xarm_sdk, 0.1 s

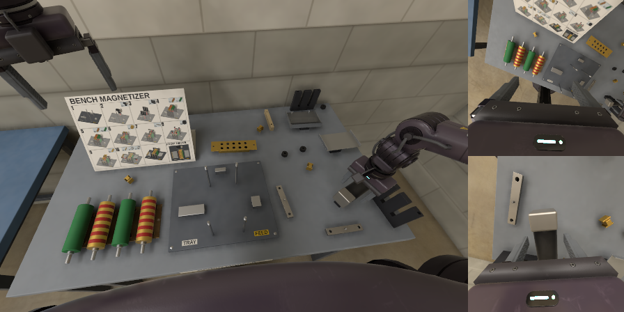R 365 -449 921, 0 0 -100, 92 40 0, 72. L 467 246 1293, 0 0 -100, 35 -94 0, 110. Base. Camera 127 -10 1511, 58 -7 -81, -12 -99 0
right.set_servo_cartesian([364.6, -448.6, 921.4, -179.9, -0.2, 113.7])
right.set_gripper_position(556)
left.set_servo_cartesian([467.1, 245.9, 1292.8, -180.0, -0.1, 20.5])
left.set_gripper_position(850)
base.move(0.0, 0.0, 0.0)

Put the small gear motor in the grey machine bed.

right.set_servo_cartesian([365.0, -448.4, 904.1, -180.0, -0.2, 113.5])
left.set_servo_cartesian([467.5, 246.0, 1292.6, -180.1, 0.0, 20.5])
